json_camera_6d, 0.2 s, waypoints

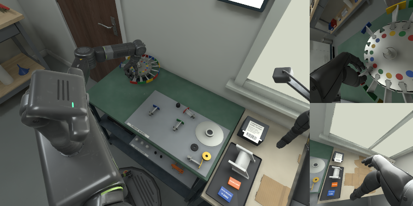R 351 73 440, 1 59 80, 87 -41 28, 96, tips 15 -12 123, 21 106 124, 4 106 125, -13 107 122, -28 104 102. L -141 -179 1197, 23 78 59, 93 -1 -36, 16, tips 15 -31 125, 23 -62 126, 6 -62 126, -10 -40 63, -21 -39 56. Base. Camera 943, -1 -59 -80
{"right": {"position": [0.351, 0.073, 0.440], "rotation": [-0.497, -0.694, 0.522, 0.868, -0.407, 0.285], "gripper": 0.096, "thumb": [0.015, -0.012, 0.123], "index": [0.021, 0.106, 0.124], "middle": [0.004, 0.106, 0.125], "ring": [-0.013, 0.107, 0.122], "little": [-0.028, 0.104, 0.102]}, "left": {"position": [-0.141, -0.179, 1.197], "rotation": [0.276, -0.631, 0.725, 0.933, -0.007, -0.361], "gripper": 0.016, "thumb": [0.015, -0.031, 0.125], "index": [0.023, -0.062, 0.126], "middle": [0.006, -0.062, 0.126], "ring": [-0.010, -0.040, 0.063], "little": [-0.021, -0.039, 0.056]}, "base": [0.000, 0.000, 0.000]}

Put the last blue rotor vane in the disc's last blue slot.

{"right": {"position": [0.351, 0.073, 0.440], "rotation": [-0.497, -0.694, 0.521, 0.868, -0.407, 0.285], "gripper": 0.096, "thumb": [0.015, -0.012, 0.123], "index": [0.021, 0.106, 0.124], "middle": [0.004, 0.106, 0.125], "ring": [-0.013, 0.107, 0.122], "little": [-0.028, 0.104, 0.102]}, "left": {"position": [-0.139, -0.190, 1.179], "rotation": [0.300, -0.625, 0.721, 0.927, 0.012, -0.375], "gripper": 0.016, "thumb": [0.015, -0.031, 0.125], "index": [0.023, -0.062, 0.126], "middle": [0.006, -0.062, 0.126], "ring": [-0.010, -0.040, 0.065], "little": [-0.021, -0.039, 0.058]}, "base": [0.000, 0.000, 0.000]}
